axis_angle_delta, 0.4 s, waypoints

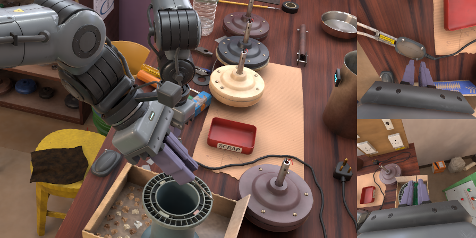R 593 -258 267, 71 -2 -71, -2 -100 0, 13. L 514 11 59, 0 0 -100, 93 -38 0, 16. Camera 642 -720 782, -11 74 -66, 97 23 9

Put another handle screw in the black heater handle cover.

right position: 0.0 0.0 0.0; gripper: 0.0
left position: -0.1 -0.1 -1.5; rotation: -0.15 -0.39 -0.91 0.2
